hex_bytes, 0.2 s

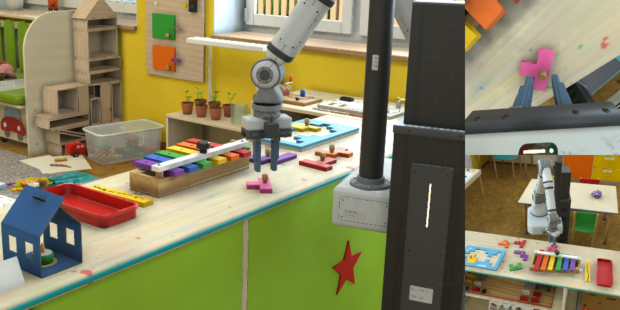R 87 506 1777, 0 100 0, 96 0 29, 30. Base. Camera 562, 0 26 97, 100 -2 0

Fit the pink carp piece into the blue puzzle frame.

8037FB8C0800800800B9C800800800
